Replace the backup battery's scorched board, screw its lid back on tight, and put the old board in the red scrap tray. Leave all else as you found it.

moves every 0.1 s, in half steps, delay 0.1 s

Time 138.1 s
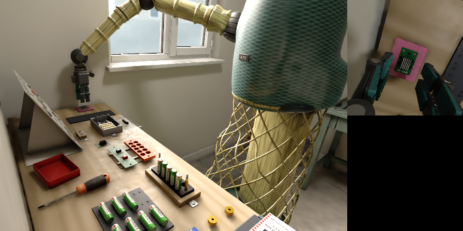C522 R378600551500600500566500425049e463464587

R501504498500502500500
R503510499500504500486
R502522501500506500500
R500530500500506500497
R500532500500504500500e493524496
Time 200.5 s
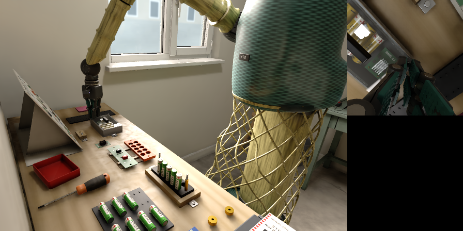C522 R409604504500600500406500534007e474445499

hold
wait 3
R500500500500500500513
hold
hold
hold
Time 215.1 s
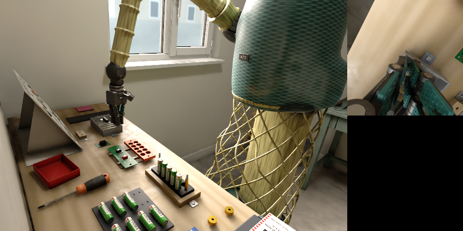C522 R442604488499600500435499424007e476432511

R520496504499602497500
R514496499499556497500
R510496498499516497500
hold
hold
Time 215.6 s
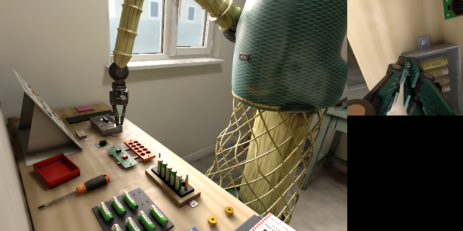C522 R444604489499600500401499485007e480431503

R502494496501448498510
R497494494501398498500
R496494491499380497500
R491498491501380498500
R490502488501382498500e476512553
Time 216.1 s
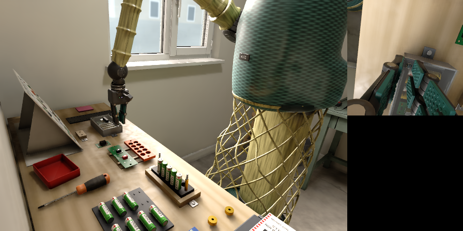C522 R444603488499600500427500432018e477431509

R495500484500382500500e475512559
R499498486500382500500e476512558
R502498488500384500500e477516556
R503500486500384500500e479518557
R507500488500384500500e480520559
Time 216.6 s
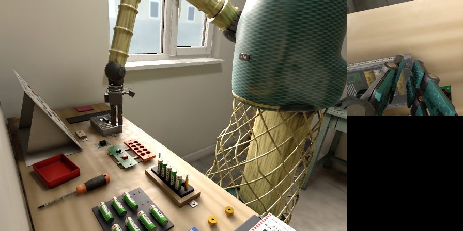C522 R443603485500600500530500405018e471435523

R510500490500384500500e479522561
R513500493499384502500e480526559
R514500496499384502500e482524563
R514500499502384501500e483528561
R513500500502386501500e485528558
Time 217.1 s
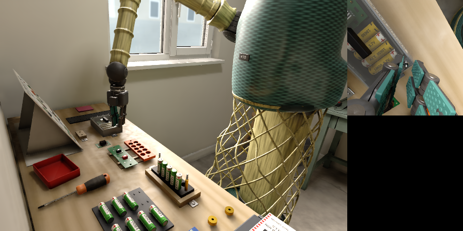C522 R445603482500600500599500486018e465441540

R512500504500388500500e488526552
R511498506500390500500e491524547
R511500508502392501500e493522544
R508500511502394501500e494522542
R505500512500398500500e495520538
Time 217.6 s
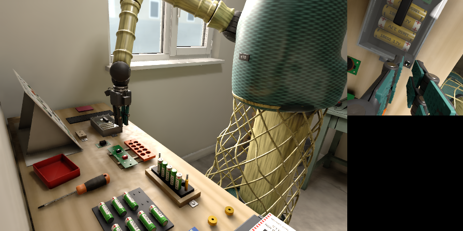C522 R449603483500600500560500580018e462448553

R503500511500400500500e496520537
R501502512502400501500e496520537
R499502511502402501500e497518532
R496502512500402500500e498516529
R494500511500402500500e499516527
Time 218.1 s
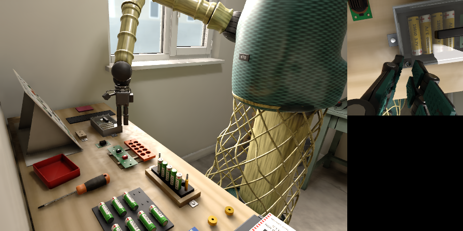C522 R449603487500600500468500595018e461453563

R494500508502402501500e499516524
R493500505502402501500e496532537
R491502504502416501500e496540546
R494502503500452500500e498528529
hold
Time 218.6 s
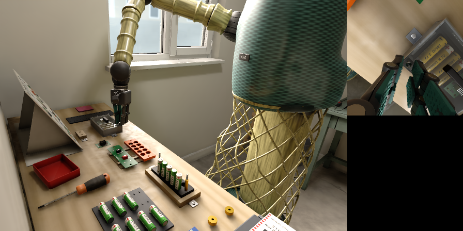C522 R447604489500600500406500534018e460460573

hold
hold
R505498498500542500482
R509500496500584500500e499492488
R511500492498596499500e501472460
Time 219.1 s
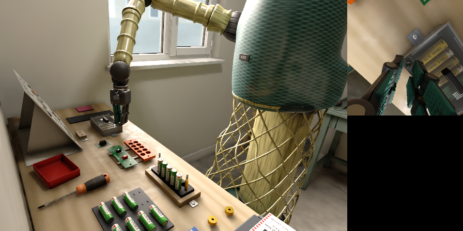C522 R447604489500600500408500540014e460461573

R509500491498598499500e503458447
R507500488500598500500e503470456
R504500488500598500500e501484469
R502500488498598499500
R499500488498600499500
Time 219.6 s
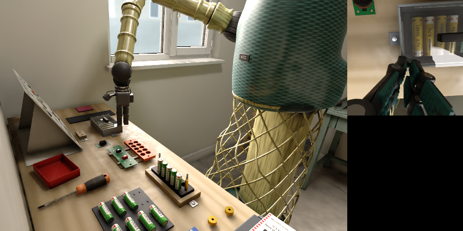C522 R449604486500600500477499597008e460454563

R498500487498600499500e503484468
R495500488498604499500e503486472
R494500490497606501500e504484466
R491500491499606502500e505480464
R490500493500610500500e507478456
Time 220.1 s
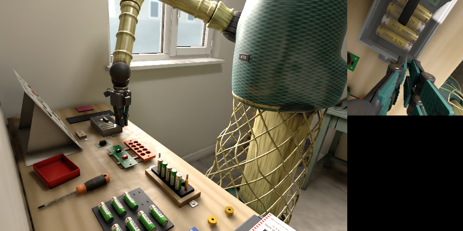C522 R448604483500600500568500573008e461449554

R488500496498612499500e509474453
R488500498500614500500e512472448
R487500502500616500500e514472444
R488500505500618500500e518470441
R491502509500618500500e518474437
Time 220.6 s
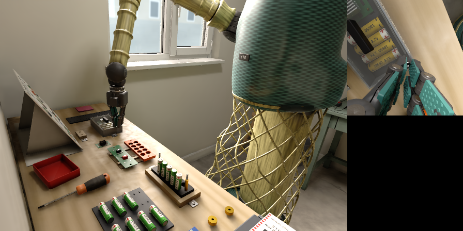C522 R444604482500600500597499475008e464443542

R494502511500616500500e521472434
R496502512500616500500e522474433
R500502513501618498500e522478433
R502502513501618498500e523480435
R507502513501616498500e524484438
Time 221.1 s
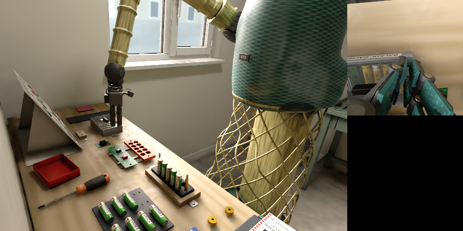C522 R442604485500600499519499402008e470436526

R510502512501616498500e522488441
R512502511501618498500e521490443
R514502508501618498500e521492448
R515502506501616498500e522494450
R514502503499602497500e518496458
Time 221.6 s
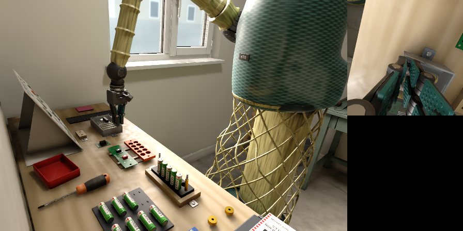C522 R443604488499600500419499441008e476432511

R512502499499558497500e510498476
R505502498e502500492
Re498502499
hold
R502502496501484498510
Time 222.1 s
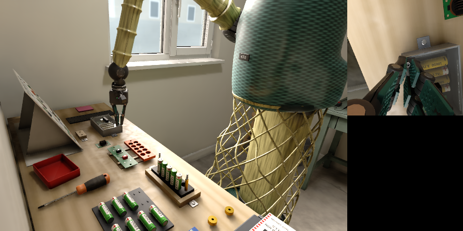C522 R444604489499600500401499485008e478431505

R496500495501440498509
R492500494500398500500e481506544
R490500493500384500500e476510553
R489500492500382500500e476510553
R491498486502382501500e478510554
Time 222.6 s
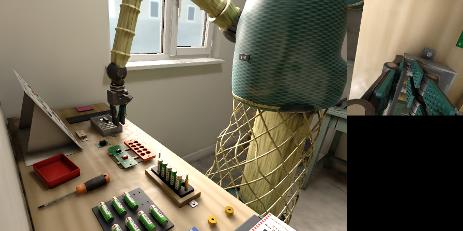C522 R443604488500600500430500429017e475432513

R497498485501382503500e479514552
R500498487500384500500e479516557
R502498488500384500500e477520560
R505500487500384500500e477522560
R508500489500384500500e478528559
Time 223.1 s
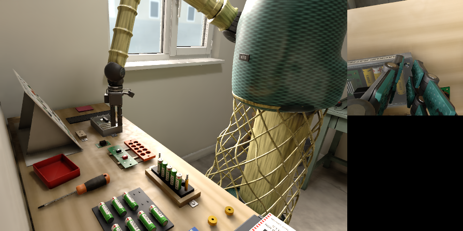C522 R442603484500600500535500406017e469436528

R510500490502384501500e481528558
R513500493502384501500e482528559
R515500497500382500500e484528560
R514500499500384500500e487528554
R513500500500386500500e489526546
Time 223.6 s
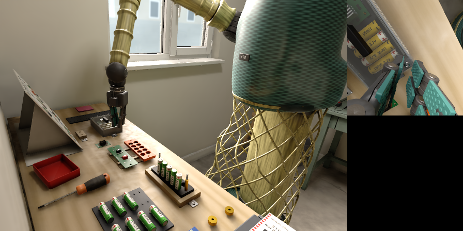C522 R445604482500600500600500491017e463444544

R513500505500388500500e491524547
R512500507500390500500e492522545
R510500507502394501500e494522542
R506500510502396501500e496518537
R505500512500398500500e497516535
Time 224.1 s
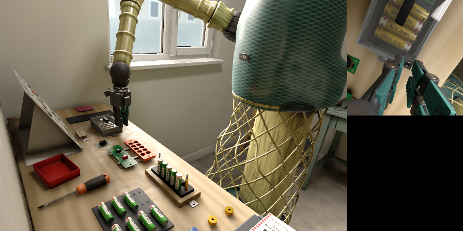C522 R448603483500600500556500583017e461450556

R503500511500398500500e497516535
R502500513502400501500e497516530
R498500512502402501500e499512527
R495500509500402500500e499514527
R495500509500402500500e499516527
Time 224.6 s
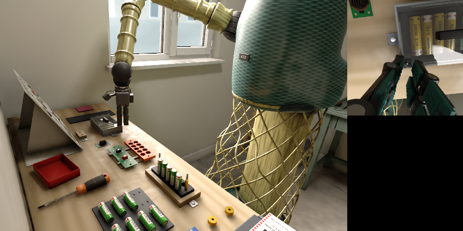C522 R449604487500600500464500593017e460455565

R493500510502402501500e499514522
R492500507502404501500e499514520
R494500503500422500500e500512518
R497500501500460500500
hold
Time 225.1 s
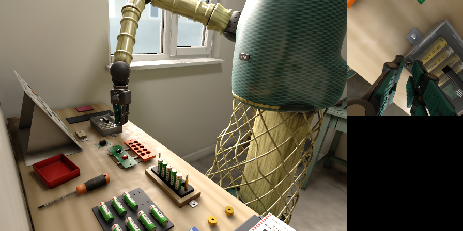C522 R447604489500600500405500532017e460458571

hold
R504500497500542500483
R507500495500584500500e500490484
R511498492500596500500e500488482
R507498490498598499500e501484476
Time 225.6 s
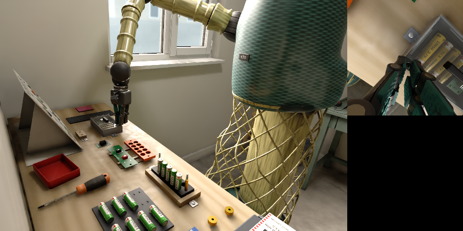C522 R448604488500600500417500556008e460457569

R506498489498598499500e501484476
R504498488498598499500e501488478
R502498488498598499500e501488476
R500498487500600500500e502486471
R498498487499602502500e502486471
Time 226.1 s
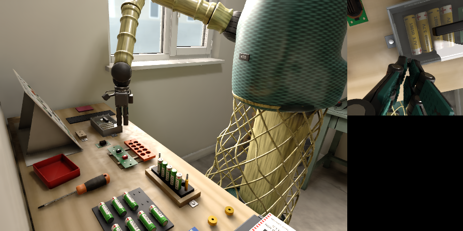C522 R449604486501600500496500600007e460454562

R495498488497602501500
R494498490497604501500
R491498491500606500500
R489498494500608500500e507480461
R488498496500608500500e508480464
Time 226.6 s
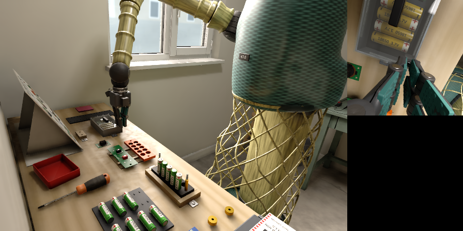C522 R448604482501600500581500558007e461449552

R488498501500608500500e510476456
R487500502500610500500e512472448
R488500505500614500500e515470442
R491500509502616501500e518470441
R493500510502618501500e519470438
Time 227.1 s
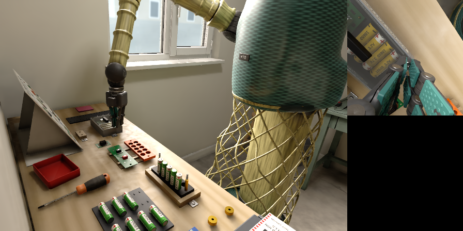C522 R444604482501600499591499458007e464443541

R495500513500618500500
R500500513501618498500
R501500514503616499500
R506500514503616499500
R509500514501618498500e522484441
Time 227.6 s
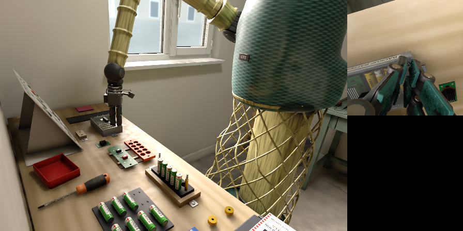C522 R441604485500600499501499400007e470436525

R512500511501618498500e521488448
R513500509501616498500
R515500506501616498500
R516500504501608498500
R512500499501568498500
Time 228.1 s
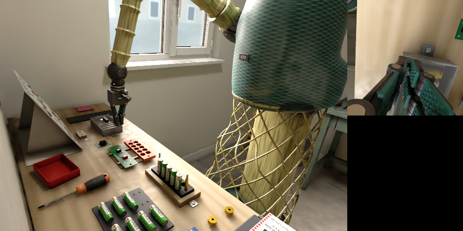C522 R443604489499600500410499456008e476432510

hold
hold
R497500496498448499510
R492498494500398500500e477506551
R490500493500382500500e474508557
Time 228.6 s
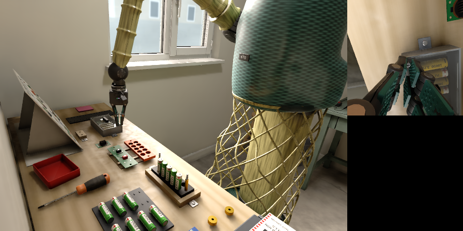C522 R444604489499600500404500471010e477432508

R490500490500382500500e476512553
R491498486500382500500e477514556
R496498486502382501500e478516559
R500498487502384501500e478518559
R502500488500384500500
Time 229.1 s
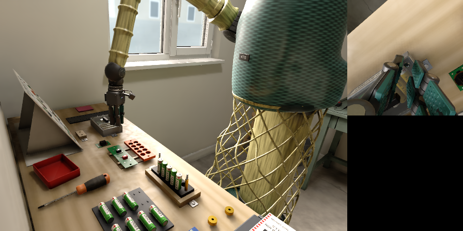C522 R442604486500600500486500401018e471435523

R505500487500384500500
R507500488500384500500e480528559
R510500490500384500500e480530564
R514500491500384500500e482530559
R514500494502384501500e485526553
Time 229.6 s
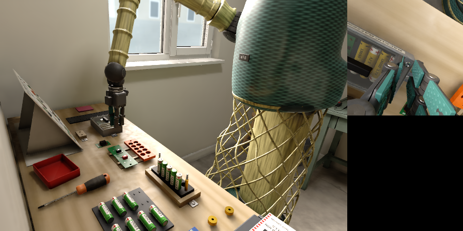C522 R443604483500600500583500444018e465442539

R513500498501388503500e487526550
R513500500500392500500e490524544
R514500503500392500500e492522541
R511500506500392500500e495520540
R510500507502394501500e495520538
